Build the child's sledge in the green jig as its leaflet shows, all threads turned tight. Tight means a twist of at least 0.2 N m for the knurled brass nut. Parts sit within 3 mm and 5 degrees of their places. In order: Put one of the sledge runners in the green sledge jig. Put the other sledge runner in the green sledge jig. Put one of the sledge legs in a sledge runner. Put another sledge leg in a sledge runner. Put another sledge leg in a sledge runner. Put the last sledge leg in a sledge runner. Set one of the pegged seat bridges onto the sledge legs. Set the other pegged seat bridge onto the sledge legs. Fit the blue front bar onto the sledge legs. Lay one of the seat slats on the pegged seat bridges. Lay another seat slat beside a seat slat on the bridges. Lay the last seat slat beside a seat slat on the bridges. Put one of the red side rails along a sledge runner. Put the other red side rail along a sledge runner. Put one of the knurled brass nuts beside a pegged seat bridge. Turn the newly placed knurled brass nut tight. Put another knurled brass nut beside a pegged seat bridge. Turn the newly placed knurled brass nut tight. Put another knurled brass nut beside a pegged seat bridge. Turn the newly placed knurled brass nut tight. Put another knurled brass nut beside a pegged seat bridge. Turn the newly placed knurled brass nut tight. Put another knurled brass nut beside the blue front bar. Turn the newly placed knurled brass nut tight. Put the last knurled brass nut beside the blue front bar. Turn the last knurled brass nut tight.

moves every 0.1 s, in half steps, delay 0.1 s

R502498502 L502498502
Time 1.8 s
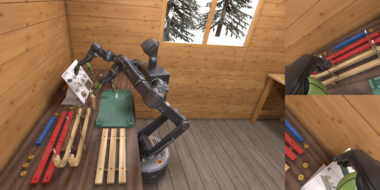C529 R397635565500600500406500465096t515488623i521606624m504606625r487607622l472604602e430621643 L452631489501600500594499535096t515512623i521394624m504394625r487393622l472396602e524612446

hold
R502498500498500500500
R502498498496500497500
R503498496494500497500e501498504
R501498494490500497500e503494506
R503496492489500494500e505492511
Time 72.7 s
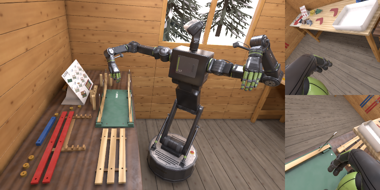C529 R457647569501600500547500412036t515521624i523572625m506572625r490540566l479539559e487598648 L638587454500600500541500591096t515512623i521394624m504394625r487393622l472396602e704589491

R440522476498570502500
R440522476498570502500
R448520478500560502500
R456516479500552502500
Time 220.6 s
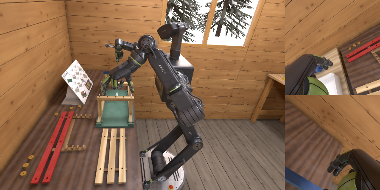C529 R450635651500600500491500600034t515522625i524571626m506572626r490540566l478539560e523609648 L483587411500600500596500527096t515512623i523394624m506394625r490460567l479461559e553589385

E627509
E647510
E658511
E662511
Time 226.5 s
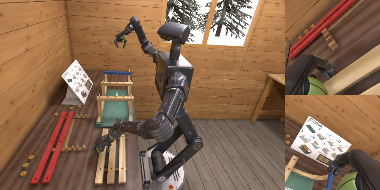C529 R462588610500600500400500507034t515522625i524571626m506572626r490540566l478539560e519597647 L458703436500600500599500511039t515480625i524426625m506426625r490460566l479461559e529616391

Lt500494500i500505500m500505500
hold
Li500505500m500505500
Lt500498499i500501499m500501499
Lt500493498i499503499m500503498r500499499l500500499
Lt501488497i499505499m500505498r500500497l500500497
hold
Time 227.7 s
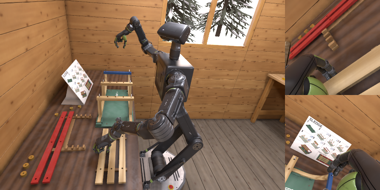C529 R462588610500600500400500507034t515522625i524571626m506572626r490540566l478539560e519597647 L458703436500600500599500511032t515476624i523430625m506430625r490460561l479460555e529616391

L503474500r500499497l500500498
L501456498
L500444500r500499498l500499498
L500444500
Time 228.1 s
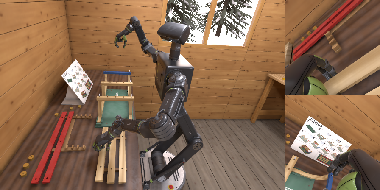C529 R462588610500600500400500507034t515522625i524571626m506572626r490540566l478539560e519597647 L458697436499600500599501511032t515476624i523430625m506430625r491459558l479459553e531614390

L501454498t500490498r499499499l500499498
L501470498
hold
Lr500499499
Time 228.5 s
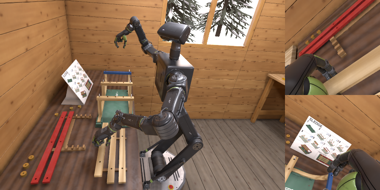C529 R462588610500600500400500507034t515522625i524571626m506572626r490540566l478539560e519597647 L458689436500600500599500511032t515476624i523430625m506429625r490458557l478458551e533610389

hold
hold
B498496500
B493486500
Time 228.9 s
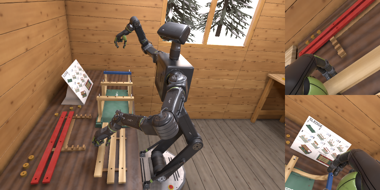C529 R462588610500600500400500507034t515522625i524571626m506572626r490540566l478539560e519597647 L458689436500600500599500511032t515476624i523430625m506429625r490458556l478458551e533610389

B486473500
B480461500
B476453500
B476452500
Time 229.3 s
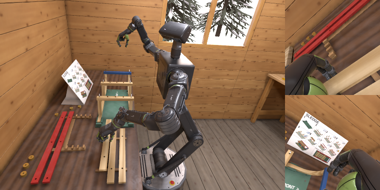C529 R468588622500600500400500507034t515522625i524571626m506572626r490540566l478539560e524597658 L463689448500600500599500511032t515476624i523430625m506429625r490458556l478458551e537610400

B478456500
B483466500
B489479501
hold
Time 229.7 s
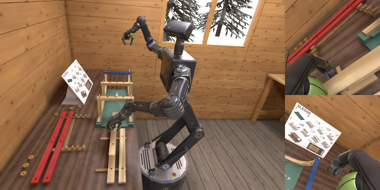C529 R475589643499600499400499507034t515522625i524571626m506572626r490540566l478539560e530597677 L470688468499600499599501511032t515476624i523430625m506429625r490458556l478458551e545610419

hold
hold
hold
L502492510500500500500
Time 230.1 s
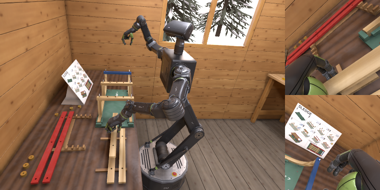C529 R474588640500600500400500507034t515522625i524571626m506572626r490540566l478539560e530597678 L470690466500600500599500511032t515476624i523430625m506429625r490458556l478458551e546610421

hold
hold
hold
hold
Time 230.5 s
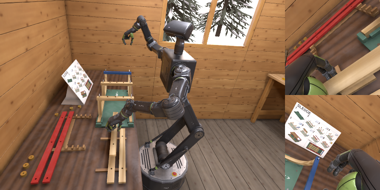C529 R475588642499600500400499507034t515522625i524571626m506572626r490540566l478539560e531597679 L470689468500600500599500511032t515476624i523430625m506429625r490458556l478458551e546610421

hold
E495499
E475497
E443493
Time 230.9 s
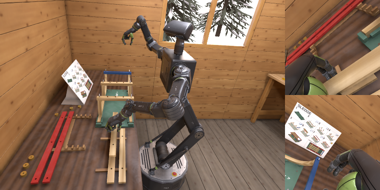C529 R474588641500600500400500507034t515522625i524571626m506572626r490540566l478539560e531597679 L470689467500600500599500511032t515476624i523430625m506429625r490458556l478458551e546610421

E409489
R503498500 E384486
E375485
E384486
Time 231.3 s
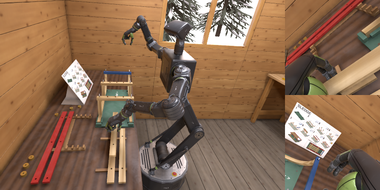C529 R475588642500600500400500507034t515522625i524571626m506572626r490540566l478539560e531597679 L470689467500600500599500511032t515476624i523430625m506429625r490458556l478458551e546610421

Lt502490498r500499500 E410489
E445493
hold
hold
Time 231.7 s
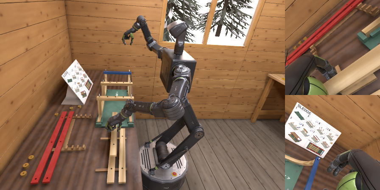C529 R475588642500600500400500507034t515522625i524571626m506572626r490540566l478539560e531597679 L470689467500600500599500511032t516476624i523430626m506430625r490457556l478458551e546610421

hold
hold
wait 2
L502480500
L502460500
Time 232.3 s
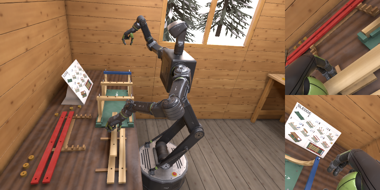C529 R475588642500600500400500507034t515522625i524571626m506572626r490540566l478539560e531597679 L470689467500600500599500511032t516476624i523430626m506430625r490457556l478458551e546610421

L502438500t500490498
L504424500
L502410500
L502404502
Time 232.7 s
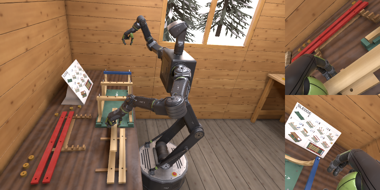C529 R475588642500600500400500507034t515522625i524571626m506572626r490540566l478539560e531597679 L470677467500600500599500511032t516476624i523430626m506430625r490457556l478458551e549606420

L501404510
L500404522
L497414542e467472508
Re506496500 L494428563e447472516
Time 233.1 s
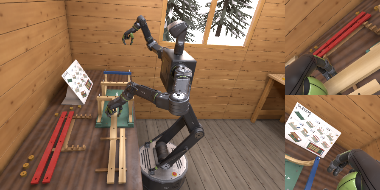C529 R475588642500600500400500507034t515522625i524571626m506572626r490540566l478539560e531597679 L470658470500600500599500511032t516476624i523430626m506430625r490457556l478458551e550601419

L494448581e430480525
Re494506498 L494464591e418482536
L493476595
L493488595
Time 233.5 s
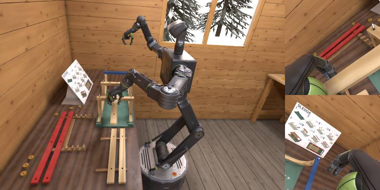C529 R475588642500600500400500507034t515522625i524571626m506572626r490540566l478539560e531597679 L468646486500600500599500511032t515476624i523430626m506430625r490457556l478458551e536596424

L491492597
L493496597
L493498597
L493498597e426490581
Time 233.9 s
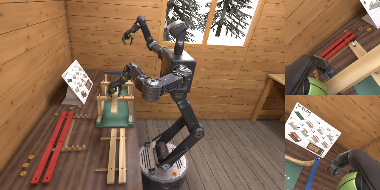C529 R475588642500600500400500507034t515522625i524571626m506572626r490540566l478539560e531597679 L466644506500600499599500511032t515476624i523430626m506430625r490457556l478458551e517595436

L493496597
L493496597
L495498595500500498500
L493498593e454496591
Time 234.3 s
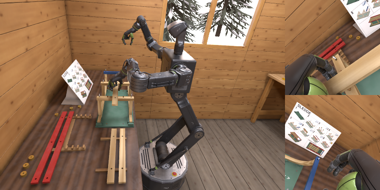C529 R475588642500600500400500507034t515522625i524571626m506572626r490540566l478539560e531597679 L464644527500600499599500511032t515476624i523430626m506430625r490457556l478458551e503594454

L493500593e462494591
L494500591
L496500583
L495502569
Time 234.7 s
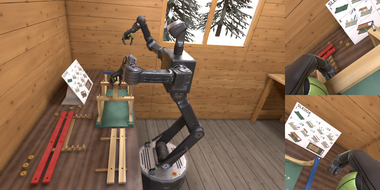C529 R475589642500600500400500507034t515522625i524571626m506572626r490540566l478539560e530597679 L462645548501600498599499511032t515476624i523430626m506430625r490457556l478458551e494593474

L497510542t499490498i500505499m500504499
L501516520
L502516504
L502514498
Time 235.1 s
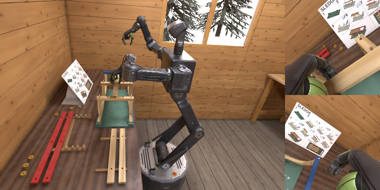C529 R475588642500600500400500507034t515522625i524571626m506572626r490540566l478539560e530597679 L460647558501600499599499511032t515476624i524430625m506429625r490457556l478458551e492595484

L502512498
L502510500
L502508500t502491499
L502506498
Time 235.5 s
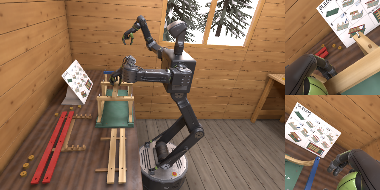C529 R475588642500600500400500507034t515522625i524571626m506572626r490540566l478539560e530597679 L460651558501600499599500511032t514476624i524430625m506429625r490457556l478458551e492597485

L504504498
hold
hold
L502496498
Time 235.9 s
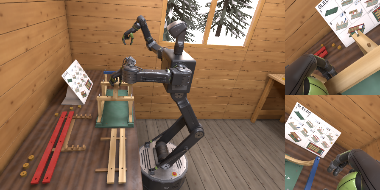C529 R475588642500600500400500507034t515522625i524571626m506572626r490540566l478539560e530597679 L460652559501600499599500511032t515476625i524430625m506429625r490457556l478458551e492598485

hold
hold
hold
L504496498
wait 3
L502504496
L502510494498502500500
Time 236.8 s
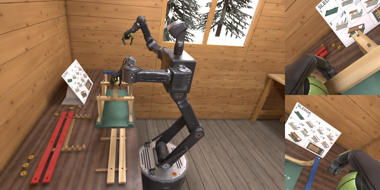C529 R475588642500600500400500507034t515522625i524571626m506572626r490540566l478539560e530597679 L461652559501600499599500511032t515476625i524430625m506429625r490457556l478458551e492598485

L502514494
L502512494
L502506496e498500502
L502500498e500496504
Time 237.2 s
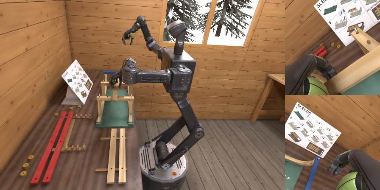C529 R475588642500600500400500507034t515522625i524571626m506572626r490540566l478539560e530597679 L460655558501600498599500510032t515476625i524430625m506429625r490457556l478458551e492599484

L502500500e500498504
L502506498
L502506498
L502506498
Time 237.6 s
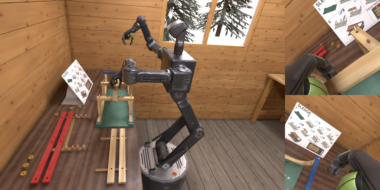C529 R475589642500600500400500507034t515522625i524571626m506572626r490540566l478539560e531597679 L460656558501600498599500510032t515476625i524430625m506429625r490457556l478458551e492599484

hold
L504500498500500502500
hold
hold
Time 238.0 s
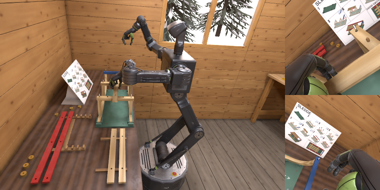C529 R475588642500600500400500507034t515522625i524571626m506572626r490540566l478539560e530597679 L460657558500600498599500510032t515477625i524430625m506429625r490457556l478458551e492600484

L502504498
L500510500498500498500
L502508500
Lt501493498i500504499m499503499
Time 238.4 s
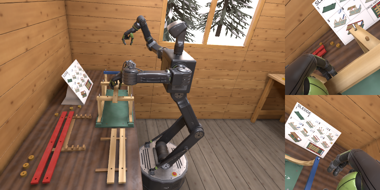C529 R475588642500600500400500507034t515522625i524571626m506572626r490540566l478539560e530597679 L460659558500600497599500510032t515477625i524430625m506429625r490457556l478458551e492601485

Lt500497500i500501500m500501500
L502498498t500501500i500499500m500499500
Lt500503500i500497500m500497500
Lt500503500i500497500m500497500
hold
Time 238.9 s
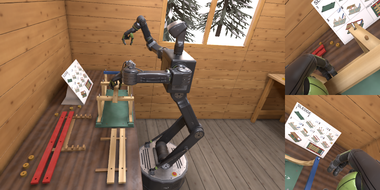C529 R475588642500600500400500507034t515522625i524571626m506572626r490540566l478539560e530597679 L460659558501600497599500510035t515478625i524428625m506428625r490457556l478458551e492601485

Lr500501502l500501502
Lr500503504l500501503
Lm500501500r500503505l501502506
Lt500499500r500501506l500501504
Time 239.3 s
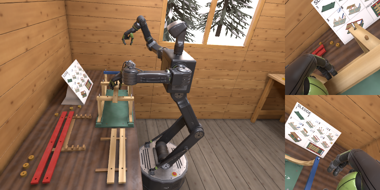C529 R475588642500600500400500507034t515522625i524571626m506572626r490540566l478539560e530597679 L460659558501600497599499510039t515480625i524426626m506426625r490459559l478459553e492601485

Lr500500504
L504494498r500499503l500500502
L504480498r500500502
L502462498r500500502
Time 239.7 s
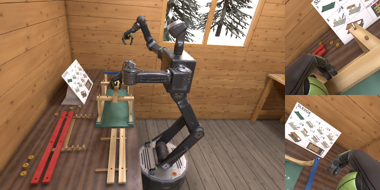C529 R475588642500600500400500507034t515522625i524571626m506572626r490540566l478539560e530597679 L460658558501600497599499510038t515480625i524426626m506427625r490459564l478460557e492601485

L502448498l500500502
L504440498502500500500
L502428498504500502500e502462498
Re502500500 L502424498504500502500l501501501e504456496
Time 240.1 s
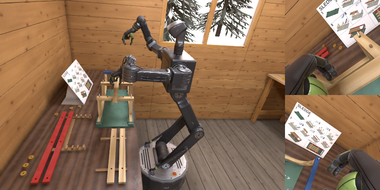C529 R475588642500600500400500507034t515522625i524571626m506572626r490540566l478539560e530597679 L460647558501600498599500510038t515480625i524426626m506427625r490460566l478460559e492596484

L502436496
L504458496502500500500
L502476498
L502492498
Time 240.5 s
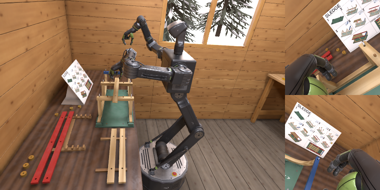C529 R475588642500600500400500507034t515522625i524571626m506572626r490540566l478539560e531597679 L460636558500600500599500510038t515480625i524426626m506427625r490460566l479461560e492589483

hold
hold
E509500
E533500
E564500
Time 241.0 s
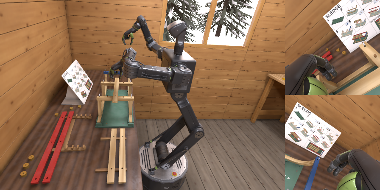C529 R475588642500600500400500507034t515522625i524571626m506572626r490540566l478539560e531597679 L460636558500600500599500510038t515480625i524426626m506427625r490460566l479461560e493589483

E588500
E594500
E577499
hold
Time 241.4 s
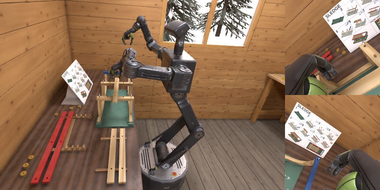C529 R475588642500600500400500507034t515522625i524571626m506572626r490540566l478539560e531597679 L460636558500600500599500510038t515480625i524426626m506427625r490460566l479461560e493589483

hold
hold
hold
hold
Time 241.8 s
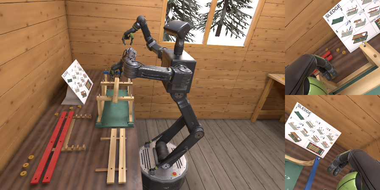C529 R475588642500600500400500507034t515522625i524571626m506572626r490540566l478539560e531597679 L460636558500600500599500510038t515480625i524426626m506427625r490460566l479461560e493589483

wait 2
L504502480t500501500m500499500
L506508457
L508514431
L509518413
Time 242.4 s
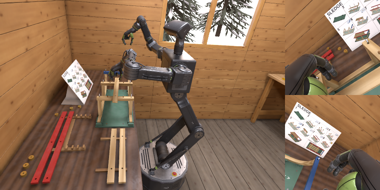C529 R475589642500600500400500507034t515522625i524571626m506572626r490540566l478539560e531597679 L461637552500600500599500510039t515480625i524426626m506426625r490460566l479461560e493590479

L511524398e531510407
L514526393
L513524390
L513526390
